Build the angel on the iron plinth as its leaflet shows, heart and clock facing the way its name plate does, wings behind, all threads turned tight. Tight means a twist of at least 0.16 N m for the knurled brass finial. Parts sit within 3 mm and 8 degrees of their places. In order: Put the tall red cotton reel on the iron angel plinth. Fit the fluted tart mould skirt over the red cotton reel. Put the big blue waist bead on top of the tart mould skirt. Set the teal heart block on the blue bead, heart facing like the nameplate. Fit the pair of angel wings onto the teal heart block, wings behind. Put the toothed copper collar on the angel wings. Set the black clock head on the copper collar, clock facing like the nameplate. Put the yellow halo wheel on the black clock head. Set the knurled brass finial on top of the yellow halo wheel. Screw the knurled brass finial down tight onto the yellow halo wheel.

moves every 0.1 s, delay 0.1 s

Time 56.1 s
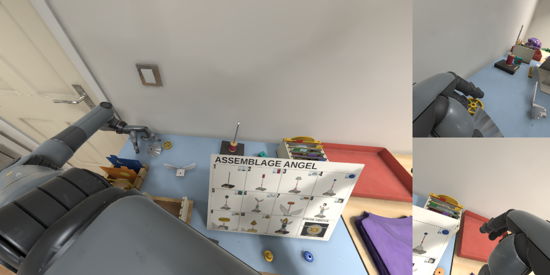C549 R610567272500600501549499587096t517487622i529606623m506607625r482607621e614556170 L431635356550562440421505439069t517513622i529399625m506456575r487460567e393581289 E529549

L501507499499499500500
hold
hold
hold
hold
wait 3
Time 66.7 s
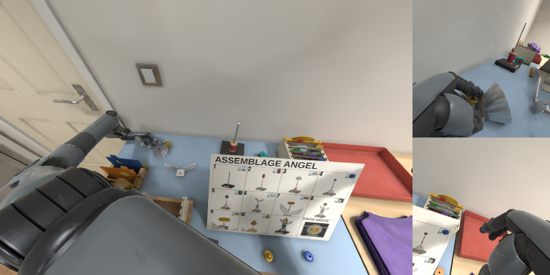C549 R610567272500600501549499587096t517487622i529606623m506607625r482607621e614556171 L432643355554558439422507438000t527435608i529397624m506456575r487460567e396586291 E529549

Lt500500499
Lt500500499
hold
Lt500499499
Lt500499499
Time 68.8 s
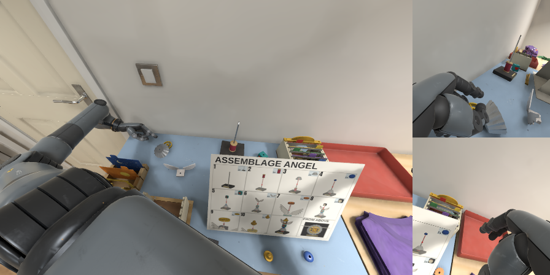C549 R610567272500600501549499587096t517487622i529606623m506607625r482607621e614556170 L427629357552560439420508440005t523450617i528401626m506456575r487460567e393579290 E529549

L508489493512512507500t496517503i499507499e493488494
L510489492516516508500t499511501i500507499
L512489493519519508500t499522500i499510500
L514491493520522507500t500519500i499511500
L514493494520523507500i499511500
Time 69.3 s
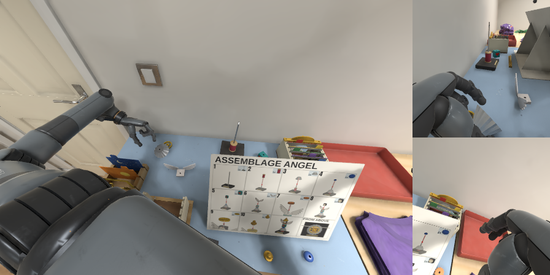C549 R610567272500600501549499587096t517487622i529606623m506607625r482607621e614556171 L432624353526582448406509467033t517486624i527417625m506456575r487460567e389572287 E529549

L514494495521524506500i499512500
L513496496521524504500i499513500
L513498497521524502500t500494500i500502499e498496497
L513499498521524501500t501486499i500506498m500500498r500500498
L512500499521524500500t500497500i500503500m500500501r500500501
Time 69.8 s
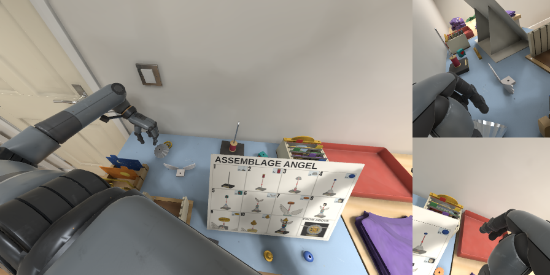C549 R610567272500600501549499587096t517487622i529606623m506607625r482607621e614556171 L438623352502598479401505515031t517491624i526431625m506456575r487460567e388569286 E529549

L511501499520524498500t500496500i500503501m500500501r500500501
L511503499519524496500t500493500i500501501r500500501
L510504500519524494500t500487500
L509505501519524492500t500497499i500503499e501509493
L508506502518524490500t500493498i499510497m500500498r500500498e502510495
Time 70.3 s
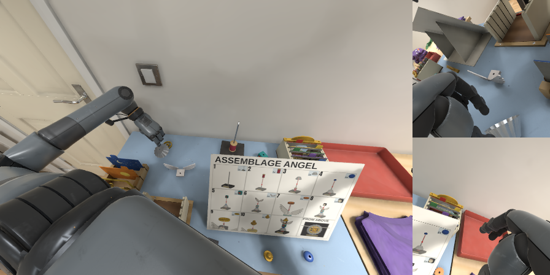C549 R610567272500600501549499587096t517487622i529606623m506607625r482607621e614556171 L444624353508599515419498558016t517478624i525434625m506456575r487460567e388573283 E529549

L507506502517525489500t500498500i500499500m500500499r500500499
L507507502516524488500i500497501m500500501r500500501
L507507502514523486500t500498501m500500501r500500501
L506507502512522486500t500496499i500503499
L505506502510518488500t500498500i500499500
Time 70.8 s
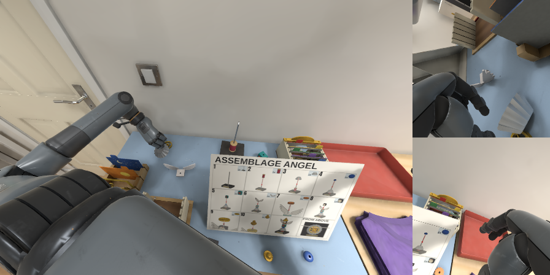C549 R610567272500600501549499587096t517487622i529606623m506607625r482607621e614556170 L449627354541586531451492587012t517474624i525436625m506456575r487460567e389580281 E529549

L504506502507515489500
L504504502505511492500
L503503501503507495500
hold
L500500500
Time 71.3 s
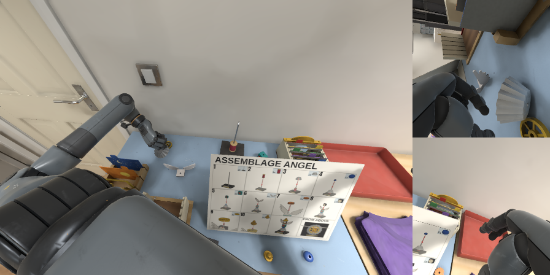C549 R610567272500600501549499587096t517487622i529606623m506607625r482607621e614556170 L452629355560575528469489595011t517473623i525435625m506456575r487460567e393585282 E529549

hold
hold
L496503501501499498500
L492506502502498497500
L491508502502498497500
L491508503502498498500
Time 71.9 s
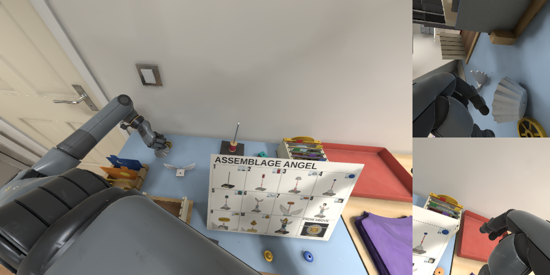C549 R610567272500600501549499587096t517487622i529606623m506607625r482607621e613556170 L450630356562573530468488594011t517473623i525435625m506456575r487460567e393587281 E529549

L492507503502498498500
L494505502502499498500e499500497
L497503501
hold
hold
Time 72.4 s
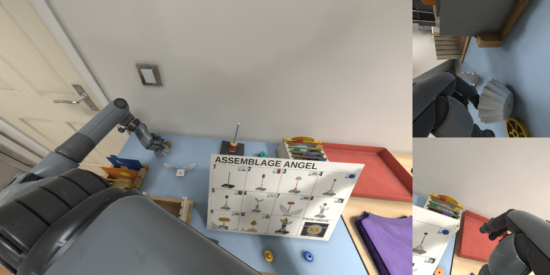C549 R610567272500600501549499587096t517487622i529606623m506607625r482607621e614556170 L447633357564569534465487593011t517473623i525435625m506456575r487460567e393587279 E529549

hold
Lt500496500i500505500
hold
Lt500496500i500505500
Lt500496500i500505500
Lt500496500i500505500
Lt500496500i500505500
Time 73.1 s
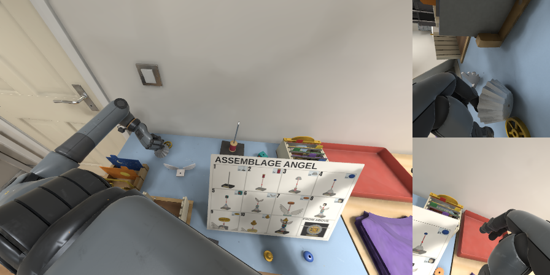C549 R610567272500600501549499587096t517487622i529606623m506607625r482607621e614556170 L447633357563570534465487593003t517468623i525441625m506456575r487460567e393587279 E529549

Lt500496500i500506500
Lt500496500i500506500
Lt500496500
Lt500496500
Lt500497499i500505498
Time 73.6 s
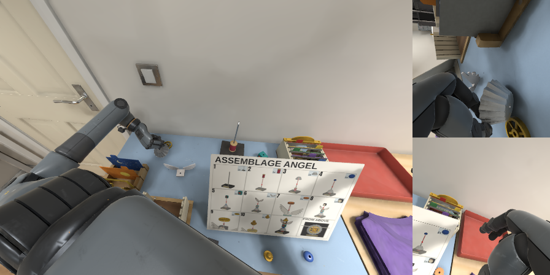C549 R610567272500600501549499587096t517487622i529606623m506607625r482607621e614556170 L447633357563570534465487593000t517463624i524448625m506456575r487460567e393587279 E529549

Lt501490496i499513495m500500498r500500498
Lt502483493i498519491m500500497r500500497
Lt503481493i499519491m500500497r500500497
Lt503481493i498519491m500500497r500500497
L500498500m500500497r500500497
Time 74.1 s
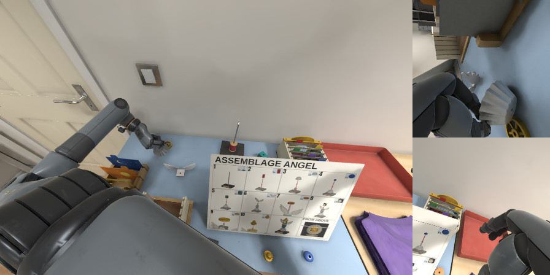C549 R610567272500600501549499587096t517487622i529606623m506607625r482607621e614556170 L447633357563570534465487593000t516461623i524451624m506456572r487460564e393587279 E529549

L500496500t504482493m500500497r500500497
L500493500t505482493m500500497r500500497
L501491499
L501489499t507482493i499516492m500500497r500499497
L501488499
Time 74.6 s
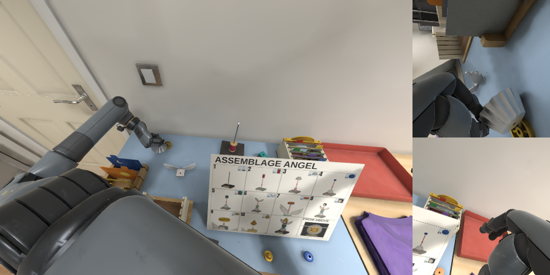C549 R610567272500600501549499587096t517487622i529606623m506607625r482607621e614556170 L447631357563570534465487593000t513460623i523453624m506456568r487460560e392587279 E529549

L501487499t508482493m500500497
L501488499m500499498r500499499
L501490499500500499500
L501492500
L501495500
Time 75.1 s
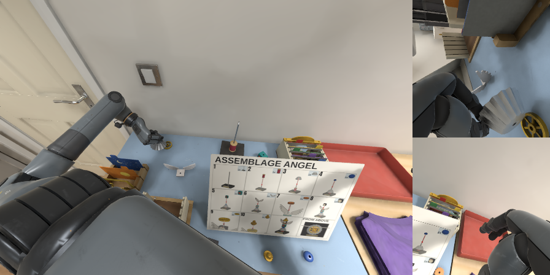C549 R610567272500600501549499587096t517487622i529606623m506607625r482607621e614556170 L447625357564569534465487593000t514460623i524452624m506455564r487458557e392585279 E529549

hold
hold
hold
R500498500 L500498500t509482493m500500499r500499499
R500492500e500492500 L500492500e499490500
R500485500e500484500 L500485500e499481500
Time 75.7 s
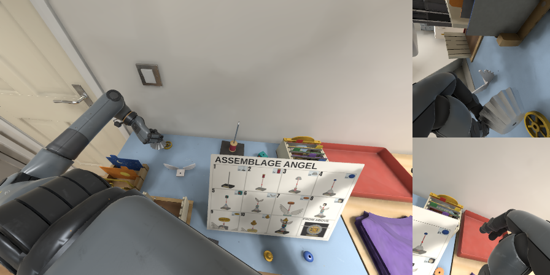C549 R610567272500600501549499587096t517487622i529606623m506607625r482607621e614556171 L448623357564569534465487593000t514460623i524452624m506455564r486458557e392585279 E529549

R500478500e500478500 L500478500e499477500
R500474499e501476501 L500474499e499478500
R500476499e501478501 L500476500e500480500
R500478500e501479501 L500478500e500480500
R500480500e500480500 L500480500t510482493e500480499
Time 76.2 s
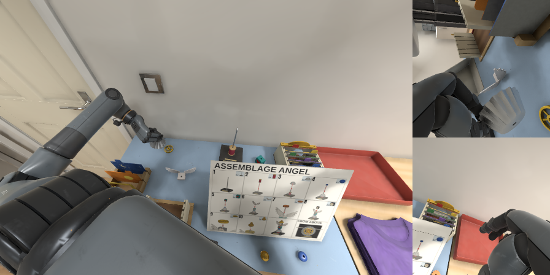C549 R610565272500600501549499587096t517487622i529606623m506607625r482607621e614555171 L448621357564569534465487593000t514460623i524452624m506455563r486457556e391584279 E529549

R500481500e500480500 L500481500e500480499
R500481500e500480500 L500481500e500480500
R500480500e500480500 L500480500e500480500
R500484500e499482499 L500483500e500481499
R500491500e499488498 L500491500e501486499
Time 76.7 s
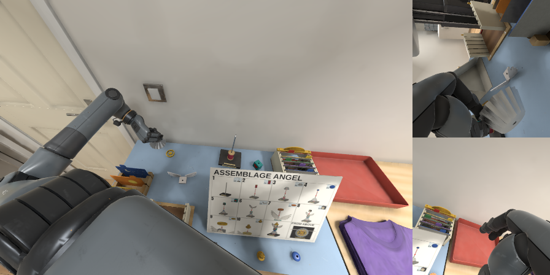C549 R610565272500600501549499587096t517487622i529606623m506607625r482607621e614555171 L448622357564569534465487593000t515460623i524452624m506455563r486457556e391584279 E529549

hold
hold
Lt511481492
hold
hold
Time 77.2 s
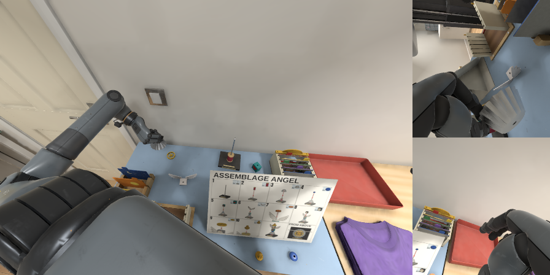C549 R610567272500600501549499587096t517487622i529606623m506607625r482607621e614556170 L448624357564569534465487593000t515460623i524452624m506455563r486457556e391585279 E529549

L503500499501501501500
L507502498502503502500
L514505497503506504500
L521508497505508506500
L529509498507509507500
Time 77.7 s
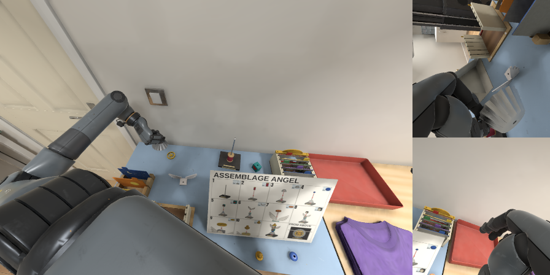C549 R610567272500600501549499587096t517487622i529606623m506607625r482607621e614556171 L451625356563570533470483594000t515460623i524452624m506455563r486457556e392585280 E529549

L536509498510509508500
L540507499513509508500
L542505499514509508500
L543502499515509507500e505496517
L542500499516508506500
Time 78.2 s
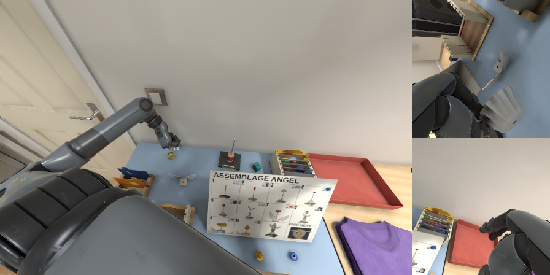C549 R610567272500600501549499587096t517487622i529606623m506607625r482607621e614556171 L470629355559572536490462592000t515460623i524452624m506455563r486457556e394585287 E529549

L540498499517508505500
L538496499517509503500t512481492i499518491
L536494498517510502500
L534493498517510501500
L532492498516509500500
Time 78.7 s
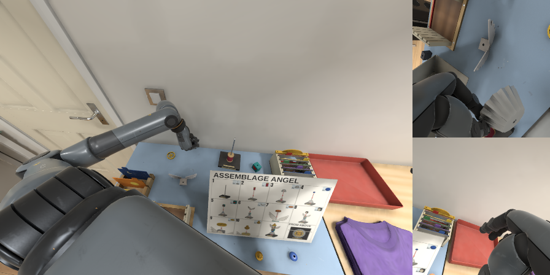C549 R610567272500600501549499587096t517487622i529606623m506607625r482607621e614556170 L491628355560564548508435576000t515460623i524452624m506455563r486457556e398585296 E529549

L531491497516510498500
L528491497516510497500
L526491498517510497500
L524491498516510496500
L524490498515511495500
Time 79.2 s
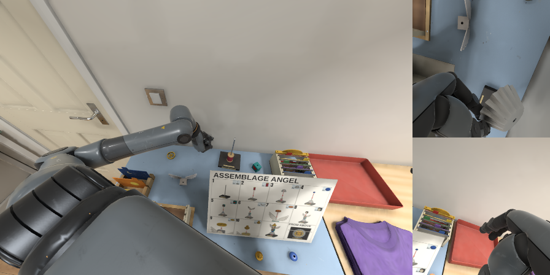C549 R610567272500600501549499587096t517487622i529606623m506607625r482607621e613556170 L508623354571546553517415550000t516460623i524451624m506455563r486457556e402587300 E529549

L522491498515511494500
L520491498515511493500e502509495
L518491498514510492500
L517492499514510492500
L515493499514510491500e497499496
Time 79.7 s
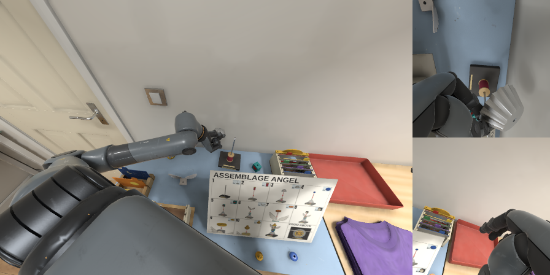C549 R610567272500600501549499587096t517487622i529606623m506607625r482607621e614556171 L520617353586523547514403522000t516460623i524451624m506455563r486457556e404590299 E529549

L514493500514510490500e493489501
L513494499514510490500e493484505
L512496498513510490500e494486505
L510498496512510490500e496491503
L509500495511509490500e498496501
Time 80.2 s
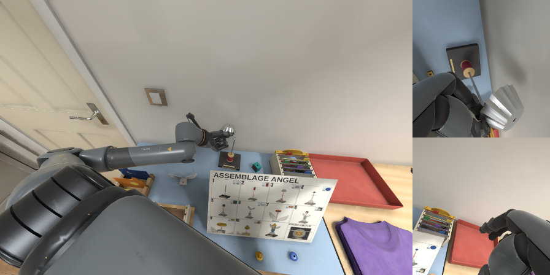C549 R610567272500600501549499587096t517487622i529606623m506607625r482607621e614556171 L529613351595497532498400495000t516460623i524451624m506455563r486457556e402586300 E529549

L509502494509508491500e500501500
L509503492507507492500e502504499
L507503492505505494500e503505499
L505503493504504496500e502504499
L504502495e502503500
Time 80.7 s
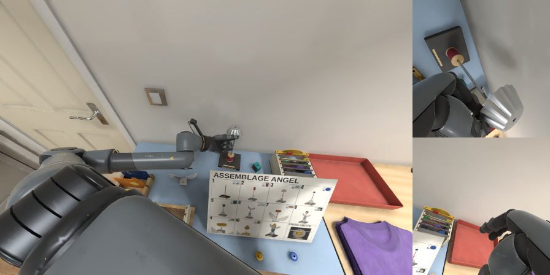C549 R610567272500600501549499587096t517487622i529606623m506607625r482607621e614556170 L533613347596478517481404482000t516460623i524451624m506455563r486457556e402587300 E529549

L502500498501501499500
L500500500
hold
hold
hold
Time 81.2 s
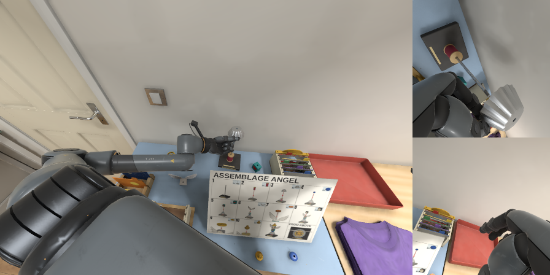C549 R610567272500600501549499587096t517487622i529606623m506607625r482607621e614556170 L534613346596476514479404480000t516460623i524451624m506455563r486457556e403587300 E529549

L500503499502500500500
L500506498504500501500
L500508498505500502500
L499510498505500502500e502507495
L500513499e502507496
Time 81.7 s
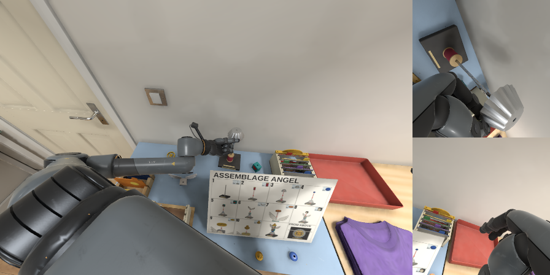C549 R610567272500600501549499587096t517487622i529606623m506607625r482607621e614556171 L534616346596476513480405474000t516460623i524451624m506455563r486457556e403590298 E529549

L500515499502500500500e503507497
L500516500e504507497
L500516499e504507497
L500514499e503505498
L500510500e502504499
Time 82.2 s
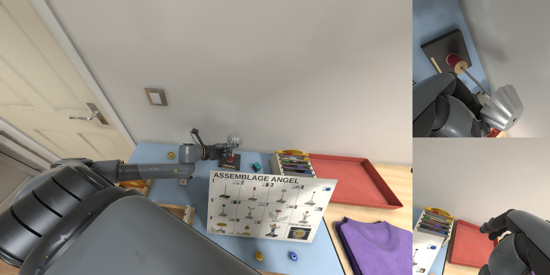C549 R610567272500600501549499587096t517487622i529606623m506607625r482607621e614556170 L534624345596476512480406472000t516460623i524451624m506455563r486457556e405594296 E529549

L500505500
hold
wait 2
L500501501501500500500
L500503502
L500504501
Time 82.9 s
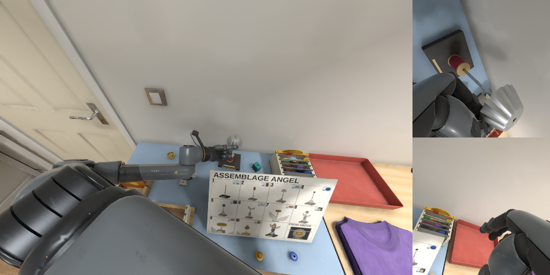C549 R610567272500600501549499587096t517487622i529606623m506607625r482607621e614556171 L534626346596476512480406471000t516460623i524451624m506455563r486457556e405595296 E529549

L500503500
L500503500
L500504500
L500505500
L500505500
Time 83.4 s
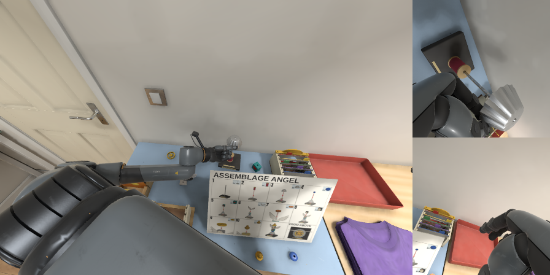C549 R610567272500600501549499587096t517487622i529606623m506607625r482607621e614556171 L534628346596476512480406471000t516460623i524451624m506455563r486457556e406596295 E529549

hold
hold
hold
L500500499
L500502500
L500503500
